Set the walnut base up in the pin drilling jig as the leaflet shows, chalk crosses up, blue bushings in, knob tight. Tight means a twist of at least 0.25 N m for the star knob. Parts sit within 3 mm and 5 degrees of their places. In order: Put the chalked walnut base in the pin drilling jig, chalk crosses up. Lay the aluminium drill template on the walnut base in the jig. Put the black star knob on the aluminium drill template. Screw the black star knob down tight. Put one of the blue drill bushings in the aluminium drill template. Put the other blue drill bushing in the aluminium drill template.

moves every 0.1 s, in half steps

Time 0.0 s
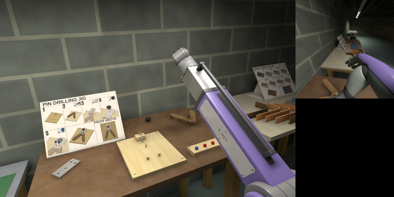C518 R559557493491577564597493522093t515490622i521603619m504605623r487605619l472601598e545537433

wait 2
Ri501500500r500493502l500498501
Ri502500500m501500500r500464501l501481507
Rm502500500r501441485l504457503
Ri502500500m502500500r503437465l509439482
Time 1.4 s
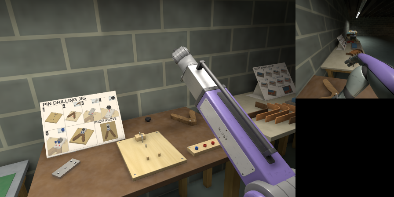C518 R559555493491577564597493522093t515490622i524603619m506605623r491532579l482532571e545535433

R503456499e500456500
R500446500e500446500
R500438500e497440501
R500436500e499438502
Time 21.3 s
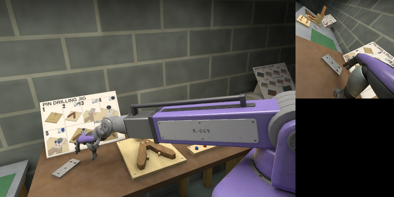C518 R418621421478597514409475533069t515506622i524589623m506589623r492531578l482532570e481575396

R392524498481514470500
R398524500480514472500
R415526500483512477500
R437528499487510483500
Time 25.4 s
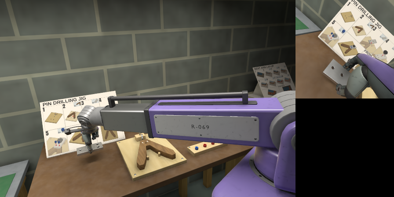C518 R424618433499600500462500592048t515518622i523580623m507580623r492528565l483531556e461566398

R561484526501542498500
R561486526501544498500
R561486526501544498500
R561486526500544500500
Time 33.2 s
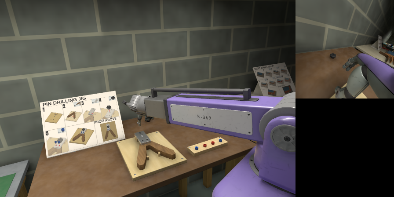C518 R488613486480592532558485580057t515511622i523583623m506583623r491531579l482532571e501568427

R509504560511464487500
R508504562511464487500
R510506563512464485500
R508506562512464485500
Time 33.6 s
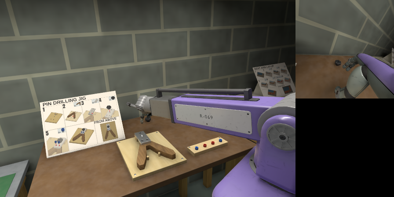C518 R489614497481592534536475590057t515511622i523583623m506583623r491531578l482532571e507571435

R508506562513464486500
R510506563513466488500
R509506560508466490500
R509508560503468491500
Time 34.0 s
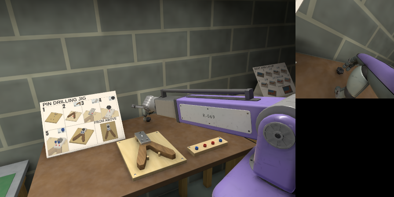C518 R490615508481591536515466593057t515511622i523583623m506583623r491531578l482532571e513575445

R509508558495470490500
R509510558488472487500
R507510558481472487500
R506512555479472486500
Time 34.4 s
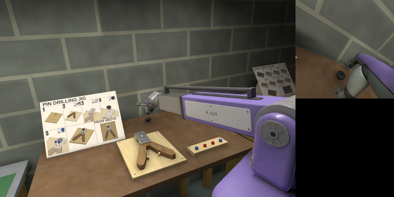C518 R491617520483595526491473596057t515511622i523583623m506583623r491531578l482532571e518574459

R505512553478472484500
R503512552479470482500
R503512552479470480500
R504514550481470481500
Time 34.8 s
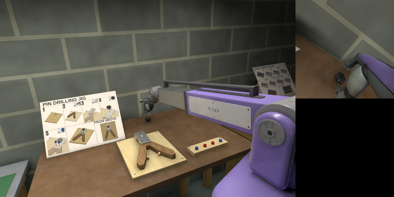C518 R492620530491599509470489595057t515511622i523583623m506583623r491531578l482532571e519571478

R504518542485476482500
R504522531489482488500
R502520518494490492500
R502516507
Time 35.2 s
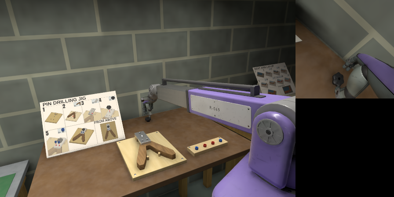C518 R492624536499600500458499591057t515511622i523583623m506583623r491531578l482532571e518572490

R502508501
R501502498500500500500
hold
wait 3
R501498496
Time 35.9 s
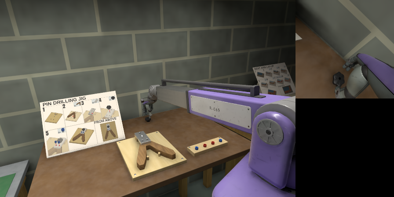C518 R492626537500600500457500590057t515511622i523583623m506583623r491531578l482532571e517573491

hold
hold
hold
R503508499500498500500
R503520499t500501500i500497500m500498500
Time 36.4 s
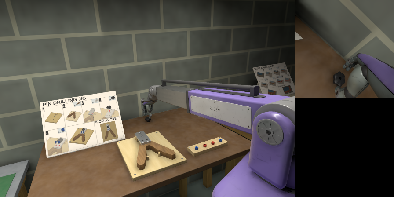C518 R492627537500600500456500590057t515511622i523583623m506583623r491531578l482532571e517573490

R503530499t500504500i500494500m500495500
R503528499
R503518499t500504500m500496500
hold
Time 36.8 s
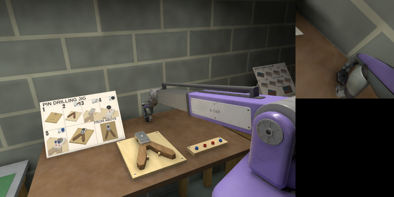C518 R492632537500600500456500590048t515515622i523578623m506578623r491531578l482532571e518578491

Rt500502500
Rt500501500i500498500m500498500
Rt500511498i500493500m500493499r500499497l501500498
Rt499500500i500497500m500497500r500500499l501500500
Rt499502500i500496500m500495500
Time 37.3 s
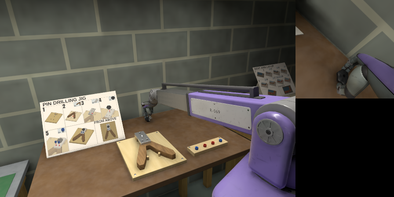C518 R492632537500600500456500590039t515520621i523574623m506574623r491531577l482532569e518578490

Rt500505500
Rt502519495i499491498m500491497r500499496l501500498
Rt503531490i499486497m499486495l501499496
Rt503531489i499484497m499484494l502499496
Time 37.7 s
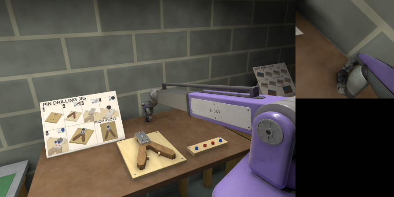C518 R492632537500600500456500590036t515522621i523572622m506573623r491531576l482532568e518578490

Rt503531489i498483497m499483494r500499496l502499496
Rr500499496l502500496
Ri498483496m500483494r500499496l501499496
Rt503531488r500499496l501499496
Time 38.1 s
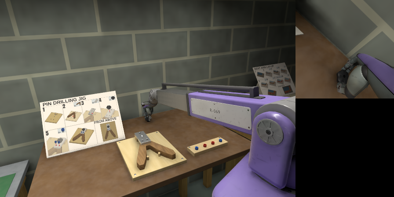C518 R492632537500600500456500590035t515522622i523571623m506572622r492530572l484531563e518578490

Rr500499496l500500497
hold
R501492498r500499496l500501498
R501484498
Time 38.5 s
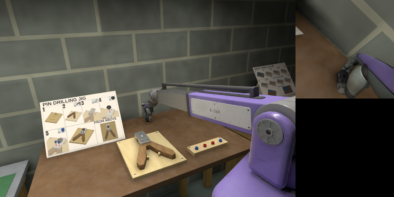C518 R492632537500600500456500590035t515522622i524571623m507572622r492529568l483530559e518578490

R501472496500496500500r500500496l500501498
R501462490500490500500
R500458481500482500500
R498462470500474500500r500500497
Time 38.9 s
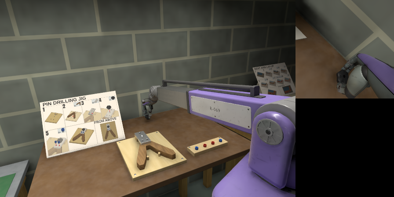C518 R492626535500600500451500587035t515522622i524571623m507572622r492529565l483531557e519573490

R497470461500466500500
R494474456499460502500
R495476454499458502500
R495478454499456502500
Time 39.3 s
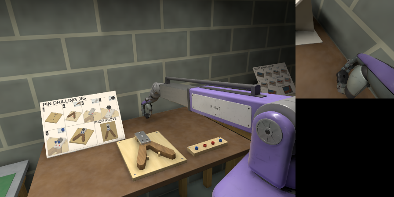C518 R491622528500600500434500575035t515522622i524571623m507572622r492528564l483531556e522568486

R495478454500456500500
R495480454500456500500
R496480452500456500500
R498480453497458501500
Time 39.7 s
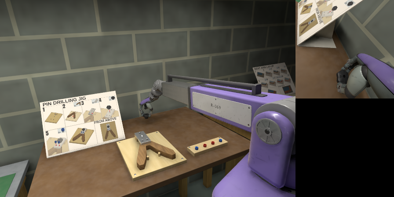C518 R490618518500600501413500549035t515522622i524571623m507572622r492528564l483531556e525565484

R497482454497458501500
R497484454498458499500
R497486454500458500500
R499488453500458500500
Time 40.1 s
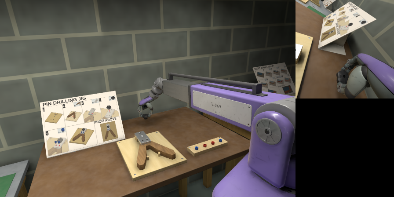C518 R489615510500600501403500523035t515522622i524571623m507572622r492528564l483531556e526563483

R500490451497458501500
R500492451498458499500
R498490453498458499500
R498490453498456499500
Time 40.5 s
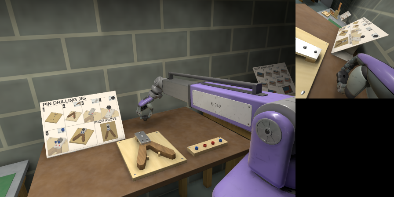C518 R489613501500600501400500495035t515522622i524571623m507572622r492528564l483531556e526561482

R498490453498456499500
R498490453500458500500t505532488
R498490453500458500500
R498490453498458499500
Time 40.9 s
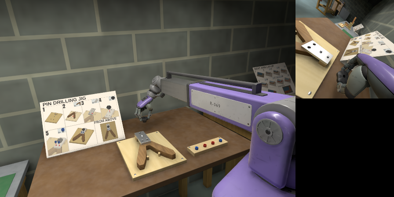C518 R488612491500600501406500466035t516522622i524571623m507572622r492528564l483531556e523560481

R499490455498458499500
R499490455498458499500
R497492454500458500500
R497492454498458499500
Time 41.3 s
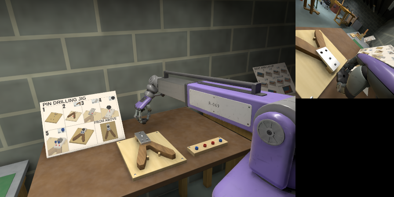C518 R487610483500600501419501441035t516522622i524571623m507572622r492528564l483531556e518559479

R496494456498458499500
R497494459498458499500
R496496458500458500500
R497494459500458500500
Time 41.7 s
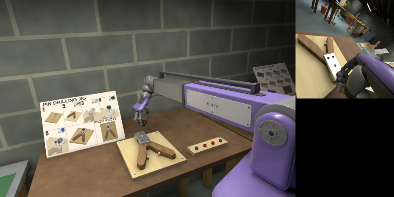C518 R487610476500600500436501423035t516522622i524571623m507572622r492528564l483531556e512558476

R497496459500458500500
R497496461498458499500
R497496461498458499500
R495496460498458499500
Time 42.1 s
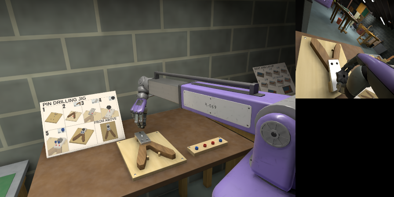C518 R486609467500600500463500407035t516522622i524571623m507572622r492528564l483531556e505558472

R497502465500464500500t503532488m499484495
R497510471500470500500
R500514481500480500500
R500514489500490500500
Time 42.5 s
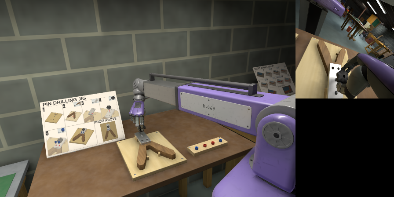C518 R485611461500600500483500401035t516522622i524571623m506572623r492528564l483531556e500559468

R502510494500496500500
hold
R503500499
hold
hold
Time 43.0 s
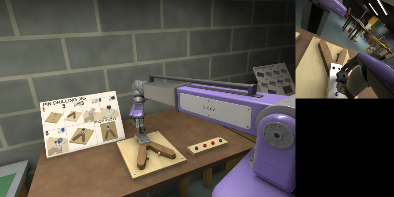C518 R485613461500600500485500401035t516522622i524571623m506572623r492528564l483531556e499561468

R502502501
R502504501
R500508500
R500510500
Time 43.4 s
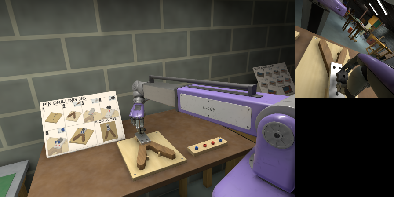C518 R485614461500600500485500401035t516522622i524571623m506572623r492528564l483531556e499561468

R500514500t502532487
R502514501
R503512499
R503508499
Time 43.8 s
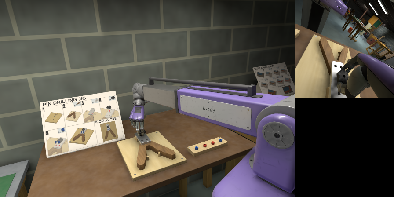C518 R485617461500600500485500401034t515522622i524571623m506572623r492528564l483531556e499564468

hold
hold
R501500498500546500500t503533486i497481495m500482493
R501500498500592500500t504535485i497480495m500480492
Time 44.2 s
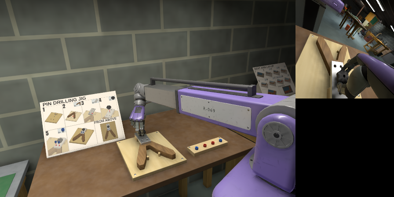C518 R485617461500600500469500405034t515522621i524571623m507572623r492528564l483531556e501565468

R501500498500624500500t504536485
R501500498502628501500
R502500501502628501500
R502500501501628503500
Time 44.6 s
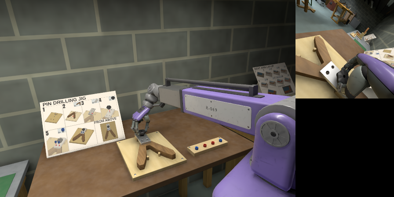C518 R485617461501600500413501450034t514522622i523571623m508572623r492528564l483531556e518564456

R502500501501626503500
R503500499502626501500
R503500499502626501500
R503500499502624501500
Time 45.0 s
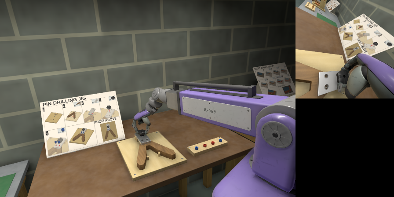C518 R485617461500600499409501542034t514522622i523571623m508572623r492528564l483531556e525564435

R504500499502622501500
R504500499503616499500
R503500499501614498500t506536484
R503500499501618498500
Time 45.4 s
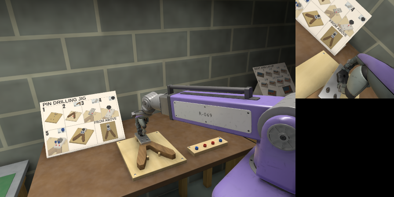C518 R484617461499600499456501590034t514523621i524571623m508573623r492528564l483531556e516564419

R504500499501622498500
R504500499501626496500
R504500499499626496500
R503500499499628497500
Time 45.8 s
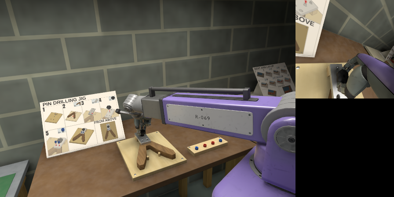C518 R485617461499600500544501590034t516523621i524571623m508572623r492528564l483531556e498564417

R503500499499628497500
R503500499499628497500
R503500499497626497500
R503500497496624499500t504532488i498482496m498482494
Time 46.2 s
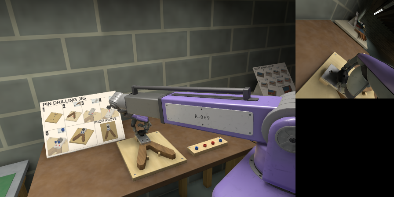C518 R485617461499600501593501537034t516523621i524571623m508572623r492528564l483531556e480564430

R503500499496598499500t502516496i499492499m499492498r500500499
R503498497496558499500t499500500i500501500m501500500r500500501
R503500497496524499500t500499500m501501500r499500500
Ri500501500r500500499
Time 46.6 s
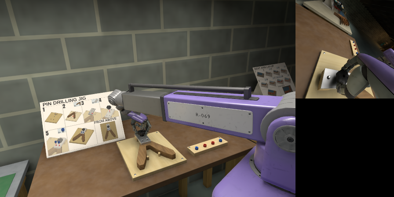C518 R485617461500600501600500491039t516520622i524573623m508574623r492528565l483531557e475565442

R503500499498470499500t500500499m500501500r500500499
R503498499500422500500t500499500i500502500m500502500r501500500
R503498499500386500500t499495500i500506500m500506500r500500503l500500502
R503496499500374500500t499492500i499510500m499509500r500499505l500500504
